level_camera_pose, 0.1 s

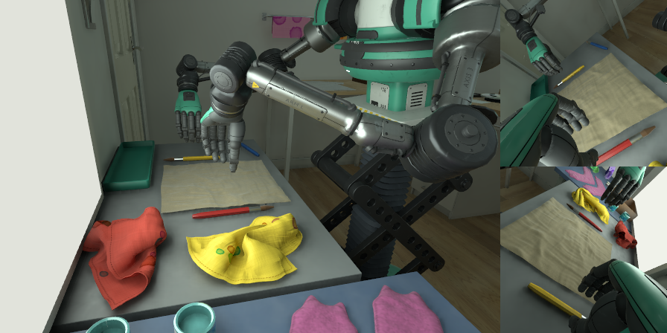R -163 285 909, 0 100 1, 20 1 -98, 36, tips 15 21 125, 21 72 125, 4 73 125, -12 73 122, -27 75 109. L -35 237 589, 0 100 0, 25 0 -97, 36, tips 15 -21 124, 21 -72 125, 4 -72 125, -12 -73 122, -27 -75 109. Base. Camera 1089, 1 39 92, 100 -2 0
R459571477500600501520501402036t500500500i500500500m500500500r500500500l500500500 L491559397500600500525500403036t500500500i500500500m500500500r500500500l500500500 B500500500

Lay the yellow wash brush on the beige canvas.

R459574476500600501519501402037 L491559397500600500526500403036m500500499
